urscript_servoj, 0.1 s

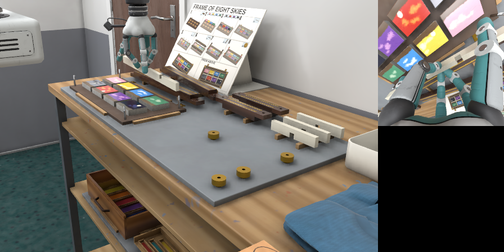R joints -30 43 96 0 41 31, 552 280 105, 1 0 -100, 100 -3 1, 9, tips 0 -11 147, 98 -32 140, 7 11 146, -7 11 146, -89 -29 145. Torso joints 776. Base. Camera -13 -855 369, 52 78 -36, 83 -55 0
servoj([-0.5173, 0.7419, 1.6817, -0.0056, 0.7114, 0.5481])
rq_move(241)
set_thumb([0.000, -0.011, 0.147])
set_index([0.098, -0.032, 0.140])
set_middle([0.007, 0.011, 0.146])
set_ring([-0.007, 0.011, 0.146])
set_little([-0.089, -0.029, 0.145])
set_torso([0.776])
set_base([0.000, 0.000, 0.0000])

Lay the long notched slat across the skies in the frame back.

servoj([-0.5807, 0.6844, 1.8396, -0.0200, 0.6173, 0.6143])
rq_move(255)
set_thumb([0.000, 0.002, 0.139])
set_index([0.093, -0.030, 0.143])
set_middle([0.002, 0.001, 0.140])
set_ring([-0.002, 0.001, 0.140])
set_base([0.000, 0.000, -0.0001])
